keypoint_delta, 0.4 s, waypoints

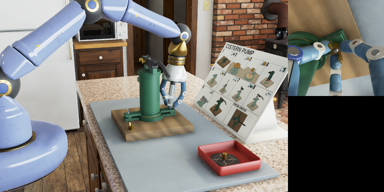R 92 383 1122, -12 99 2, 76 10 -64, 14, tips 0 -16 145, 13 8 146, -12 6 145. Base. Camera 1377, 0 30 95, 100 2 0

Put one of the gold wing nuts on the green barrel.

R500500500496500505505501497t500498500i502501501m497502501 B500500500
